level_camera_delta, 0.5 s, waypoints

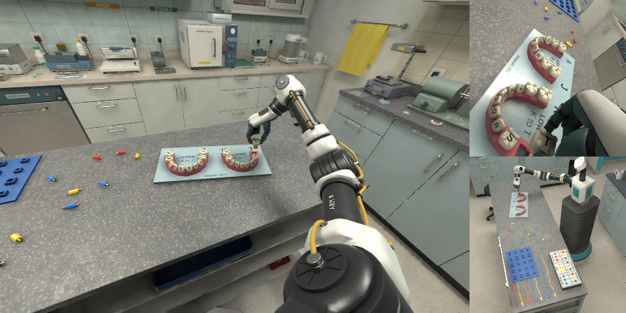R 111 408 602, 0 100 0, -100 0 -6, 13, tips 15 28 124, 16 67 125, 7 45 63, -10 42 56, -22 42 51. Base. Head -46 35. Camera 1385, 4 63 77, 100 -6 0

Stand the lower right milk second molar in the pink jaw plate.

R498500500500500500487t501515496i502486496m500500500r500500500l501499500 B497497497
